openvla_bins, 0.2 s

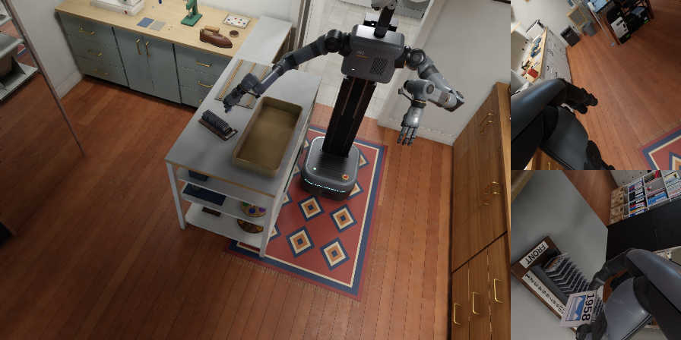R -152 -364 2085, -34 28 90, -69 57 -44, 30, tips 17 13 123, 26 76 125, 6 43 71, -13 40 63. L 696 -176 1697, -6 61 79, 29 -75 59, 96, tips 17 13 122, 29 -106 123, 6 -107 125, -18 -107 121. Base. Camera 1583, 6 -60 -79

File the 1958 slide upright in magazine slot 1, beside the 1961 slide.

125 155 108 130 135 135 40 128 128 128 128 128 128 128 128 128 128 128 128 128 128 128 128 128 128 255 128 128 128 128 128 128 128 128 128 128 128 128 128 128 128
